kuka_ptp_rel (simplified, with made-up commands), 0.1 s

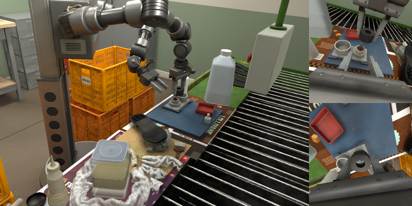R joints 109 30 -128 96 -60 13 -156, 553 -277 921, 0 0 -100, -76 -64 0, 53. L joints 84 -14 -124 98 -12 -67 128, 485 -208 899, 71 -57 -42, -62 -78 0, 48. Torso joints 734. Base. Camera 292 -1412 1438, 11 88 -46, 99 -10 5

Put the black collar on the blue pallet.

R: PTP_REL {A1 -0.51, A2 1.30, A3 -0.44, A4 -2.09, A5 -0.15, A6 0.29, A7 0.62}
R: GRIP(43.1)
L: PTP_REL {A1 0.10, A2 0.07, A3 -0.09, A4 0.23, A5 0.13, A6 -0.14, A7 0.04}
